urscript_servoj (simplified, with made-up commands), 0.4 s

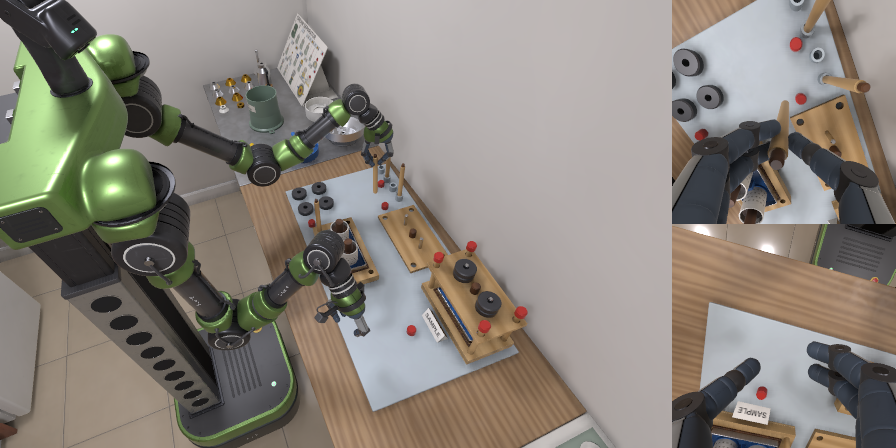R joints 12 1 138 -36 -111 -142, 399 -350 191, 0 0 -100, -32 95 0, 43, tips 0 -31 145, 12 30 147, -12 30 147. L joints -6 39 85 16 -88 158, 710 126 231, 0 1 -100, 84 -54 -1, 6, tips 0 11 145, 12 -12 146, -12 -12 146. Torso joints 616. Base. Camera 230 -763 1085, 22 61 -76, 92 -38 -4
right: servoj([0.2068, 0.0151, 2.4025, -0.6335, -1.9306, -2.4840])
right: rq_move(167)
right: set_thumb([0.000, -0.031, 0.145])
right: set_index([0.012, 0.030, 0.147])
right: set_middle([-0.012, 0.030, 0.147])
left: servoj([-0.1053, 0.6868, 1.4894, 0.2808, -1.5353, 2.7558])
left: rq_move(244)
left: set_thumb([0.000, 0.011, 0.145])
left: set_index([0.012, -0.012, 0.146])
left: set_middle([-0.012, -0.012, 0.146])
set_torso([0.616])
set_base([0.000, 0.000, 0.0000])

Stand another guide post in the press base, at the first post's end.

right: servoj([0.2064, 0.0155, 2.4016, -0.6336, -1.9301, -2.4833])
right: set_index([0.012, 0.029, 0.147])
left: servoj([-0.2131, 0.4836, 1.8277, 0.2545, -1.6856, 2.8273])
left: rq_move(255)
left: set_thumb([0.000, 0.005, 0.143])
left: set_index([0.012, -0.007, 0.145])
left: set_middle([-0.012, -0.008, 0.145])
set_base([0.000, 0.000, -0.0002])
